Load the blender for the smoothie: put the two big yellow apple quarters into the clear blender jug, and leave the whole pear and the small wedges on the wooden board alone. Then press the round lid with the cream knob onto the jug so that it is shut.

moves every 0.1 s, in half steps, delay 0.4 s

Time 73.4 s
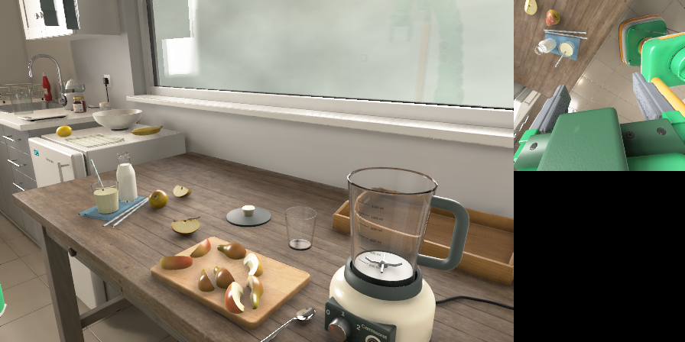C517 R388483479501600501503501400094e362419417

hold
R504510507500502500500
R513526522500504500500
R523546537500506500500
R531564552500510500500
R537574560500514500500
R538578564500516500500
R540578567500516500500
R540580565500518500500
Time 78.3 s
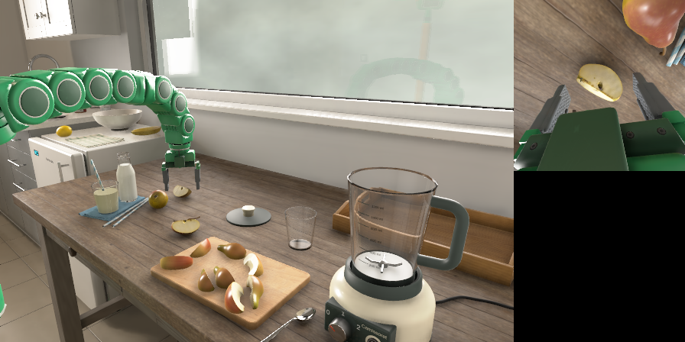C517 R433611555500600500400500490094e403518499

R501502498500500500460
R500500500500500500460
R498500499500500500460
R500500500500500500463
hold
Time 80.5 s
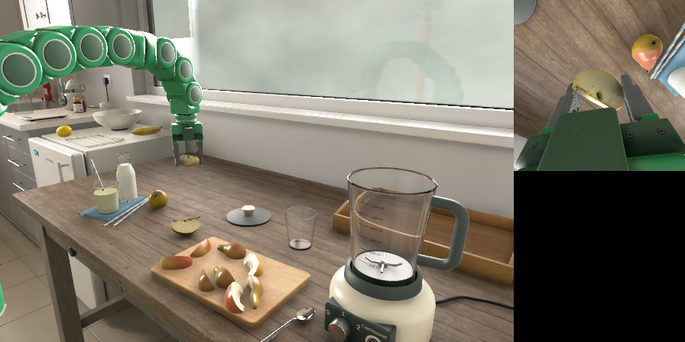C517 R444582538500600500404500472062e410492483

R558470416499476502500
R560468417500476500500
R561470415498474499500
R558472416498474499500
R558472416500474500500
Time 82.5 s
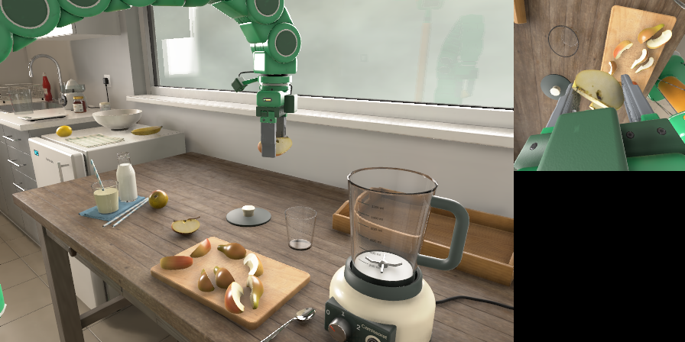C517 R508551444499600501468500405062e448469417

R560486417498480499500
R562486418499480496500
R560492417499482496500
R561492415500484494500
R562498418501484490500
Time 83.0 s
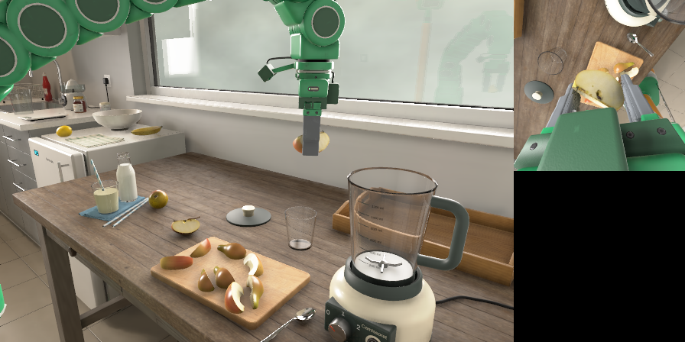C517 R524544420499600501489500401062e458474406

R561498423502486486500
R548502439502494486500e514500450
R533502457501500490500e501480459
R516498480500500494500
hold
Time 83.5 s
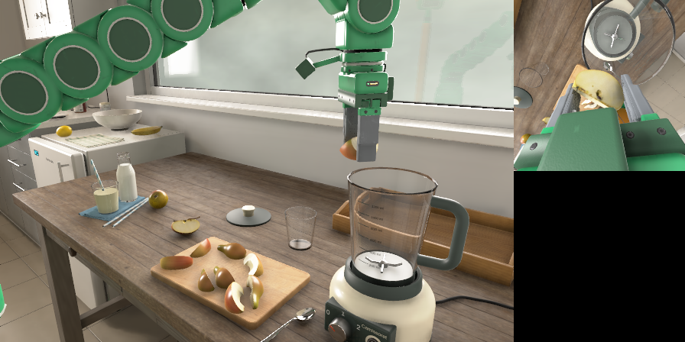C517 R540541397504600501506500400062e471485395

hold
hold
R506520502499500502500e508504494
R510544503499500504500e515516490
R509570505500500508500e526544495
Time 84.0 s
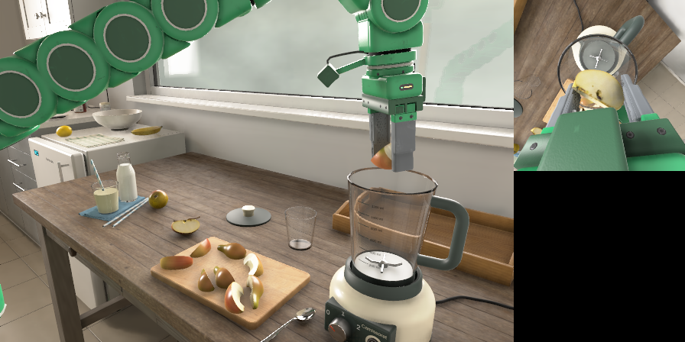C517 R548541387512599501509500400062e473485386

R507584504501500513500e534566499
R503582503499500510500e527552491
R498572499500500508500e517532490
R496556499500500506500e510522492
R498540499499500502510
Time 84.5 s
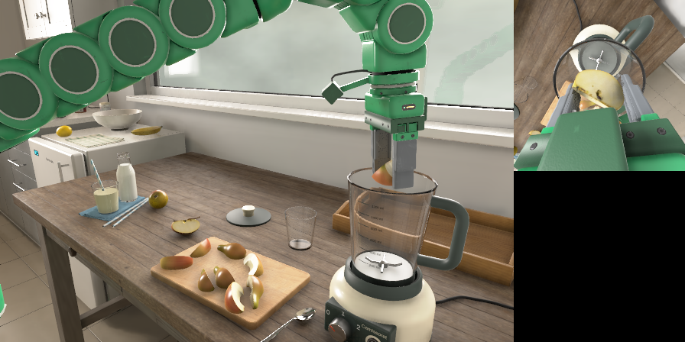C517 R549551387507600500509500400062e477490385

R498522499
hold
hold
hold
hold
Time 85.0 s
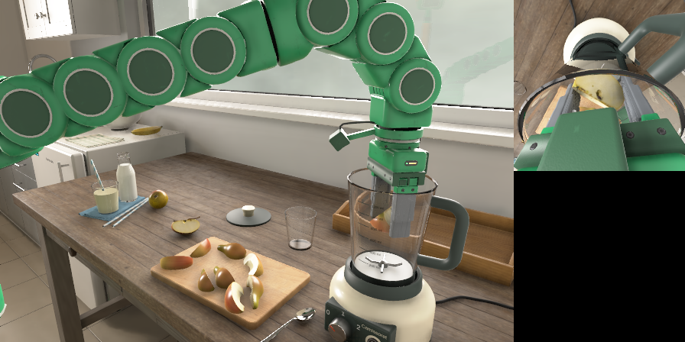C517 R549569387500600500509500400069e482499384

hold
R500478500
R502452499501500498500
R502428499502500494500
R502412501501500490500
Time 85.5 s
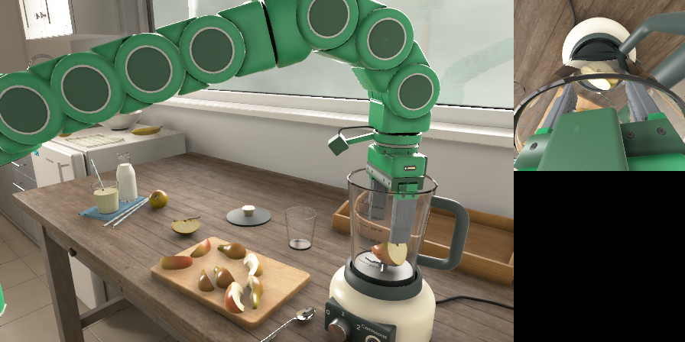C517 R549570388500600500509500400072e481499384

R499410504501500488500
R493422511502500492500
R472442526500500500500
R451466542498500508522
R434484559499498512500
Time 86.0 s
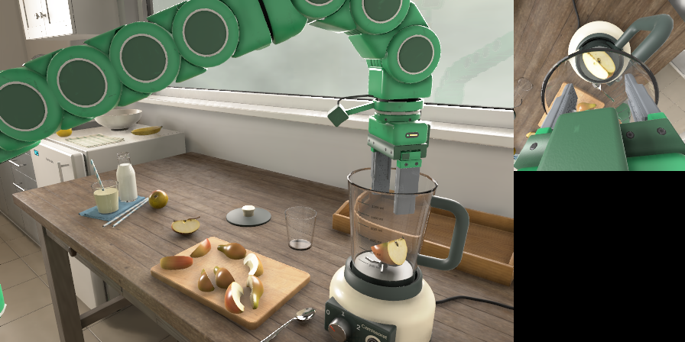C517 R549555387505600500509500400072e479492383

R428496565499498512500
R428508565499496510500
R431508562
R433514562499496502500
R428518567499496502500
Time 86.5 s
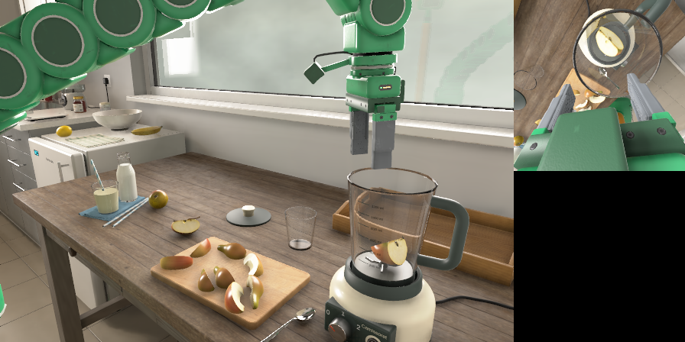C517 R540542397504600500510500400086e470477388

R425526569501496502500
R425526569501496502500
R425530570499496502500
R427532569500494500500
R426532567
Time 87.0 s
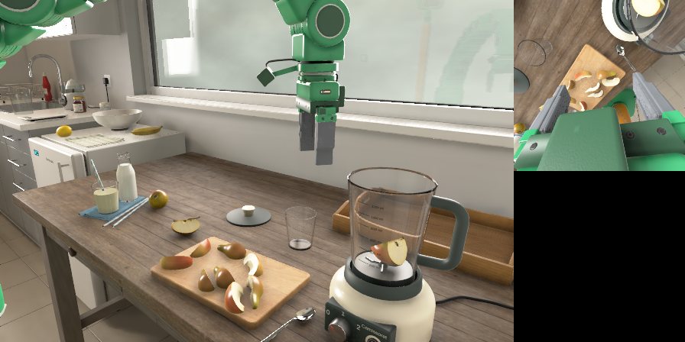C517 R521546415500600500513500401094e456465398

R428534567502496501500
R428536567499494502500
R429532568499494502500
R428534567501494502500
R428534567502494501500
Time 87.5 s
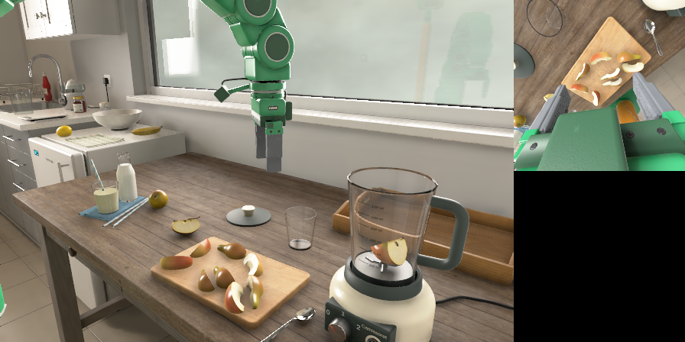C517 R500555434501600500517500402094e442461410

R428534565500496500500
R428536567500496500500
R429538568502496501500
R431540564501496502500
R431546564499496502500
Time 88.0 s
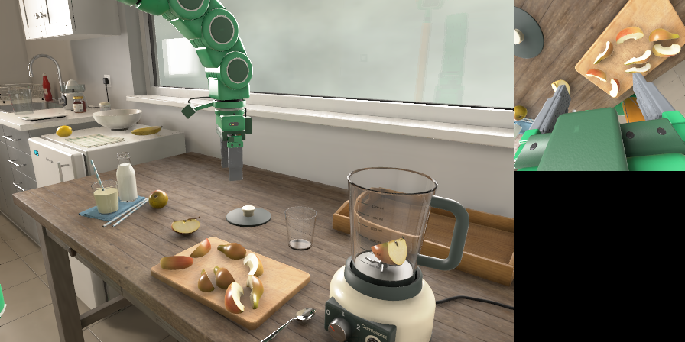C517 R480565453500600500523500403094e430462425

R433552562500496500500
R441558556502496501500
R449566548502496501500
R461562537
R475550522
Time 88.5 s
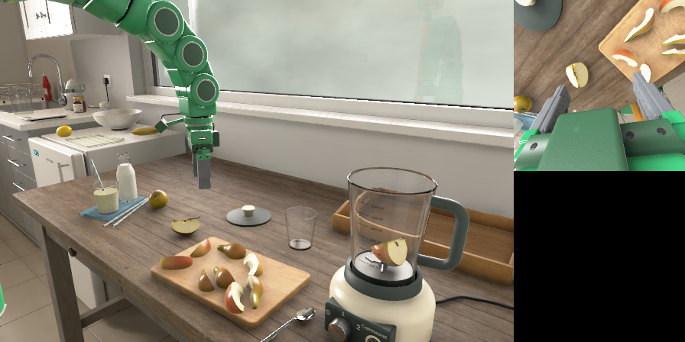C517 R461577472500600499527500404094e418467441

R487534509
hold
R500502500
hold
hold
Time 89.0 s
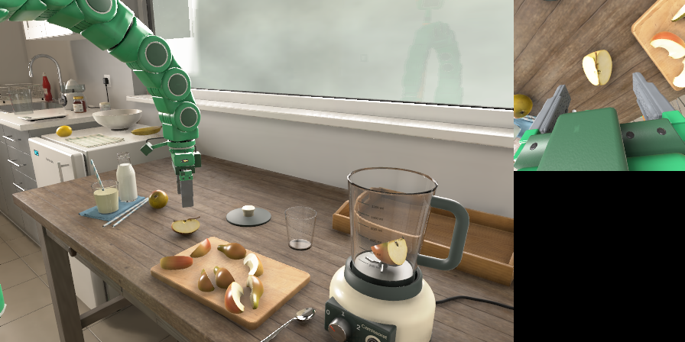C517 R448593484500600500529500404094e413477453

R499516502500502500497
R499536502500506500500
R498552499500512500500
R498560499500516500500
R498556499500514500500
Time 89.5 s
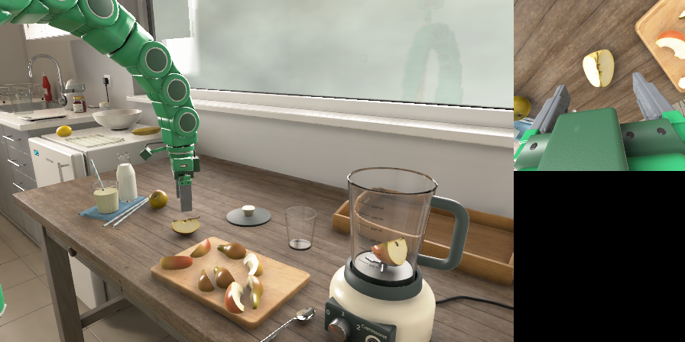C517 R448595484500600500529500404094e413478454

R500544500501508498500
R500536500
R498528499
R498516499
hold
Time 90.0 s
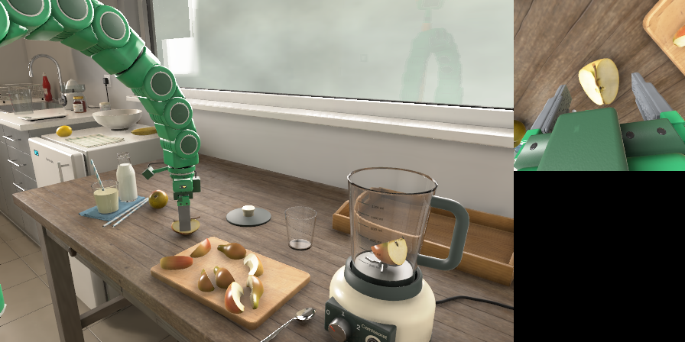C517 R447610484499600500518500402091e416488458

R500498500500500500460
R500498500500500500460
R500500500500500500460
R500500500500500500471
hold
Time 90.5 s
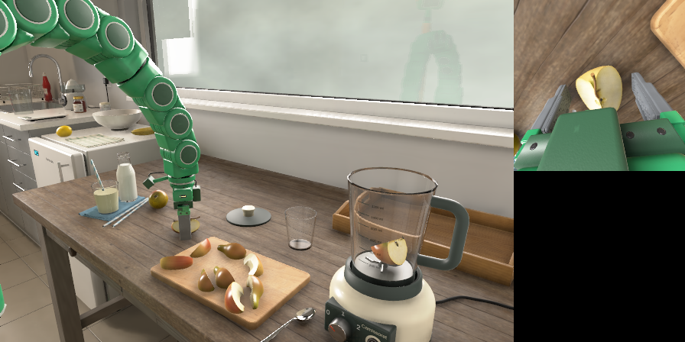C517 R447615484500600500517500402091e417493459

hold
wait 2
R500476500
R501450498
R509426490
R520410481
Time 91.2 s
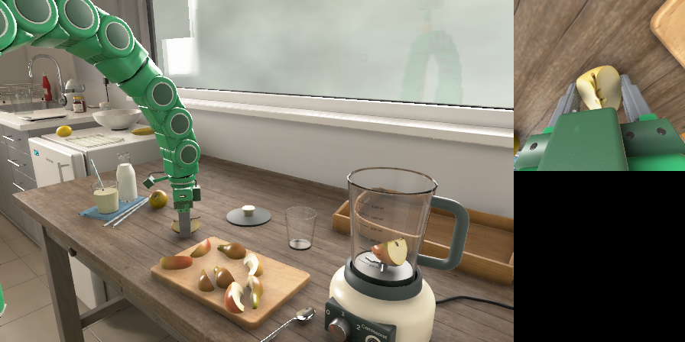C517 R447615484500600500517500402059e417493459

R538406469500502500500
R550416454
R561432444
R569440438499502502500
R570446434
